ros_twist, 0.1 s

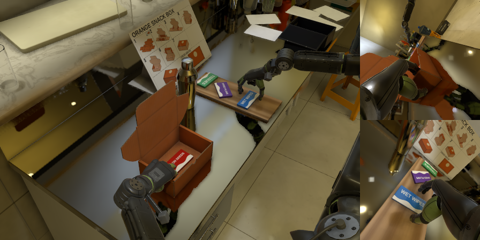R 524 -459 40, 0 1 -100, 100 1 0, 71, tips 15 4 124, 24 89 125, 6 90 125, -10 40 66, -21 39 60. L 538 120 56, 29 -36 -89, 17 93 -32, 33, tips 15 -23 125, 24 -71 126, 6 -71 125, -10 -40 67, -21 -39 60. Base. Camera 115 620 911, 43 -60 -67, -82 -58 -1

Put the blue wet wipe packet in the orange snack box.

right_twist: {linear: {x: 0.002, y: -0.002, z: -0.044}, angular: {x: 0.00, y: 0.00, z: 0.00}}
right_gripper: {position: 0.071}
right_thumb: {thumb_x: 0.000, thumb_y: 0.000, thumb_z: 0.000}
right_index: {index_x: 0.000, index_y: 0.000, index_z: 0.000}
right_middle: {middle_x: 0.000, middle_y: 0.000, middle_z: 0.000}
right_ring: {ring_x: 0.000, ring_y: 0.000, ring_z: 0.000}
right_little: {little_x: 0.000, little_y: 0.000, little_z: 0.000}
left_twist: {linear: {x: 0.000, y: 0.000, z: 0.000}, angular: {x: 0.00, y: 0.00, z: 0.00}}
left_gripper: {position: 0.033}
left_thumb: {thumb_x: 0.000, thumb_y: 0.000, thumb_z: 0.000}
left_index: {index_x: 0.000, index_y: 0.000, index_z: 0.000}
left_middle: {middle_x: 0.000, middle_y: 0.000, middle_z: 0.000}
left_ring: {ring_x: 0.000, ring_y: 0.000, ring_z: 0.000}
left_little: {little_x: 0.000, little_y: 0.000, little_z: 0.000}
cmd_vel: {linear: {x: 0.000, y: 0.000}, angular: {z: 0.00}}
